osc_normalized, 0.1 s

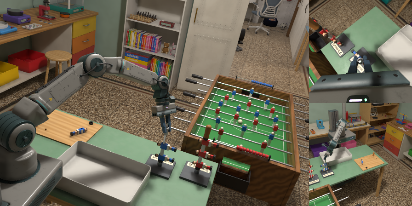R 531 -467 231, -32 -36 -87, -74 67 -1, 17. Base. Camera -711 -593 1011, 87 14 -46, 24 -96 15

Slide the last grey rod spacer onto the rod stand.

[0.000, 0.001, -0.094, 0.000, 0.000, 0.000, 0.99, 0.000, 0.000, 0.000]
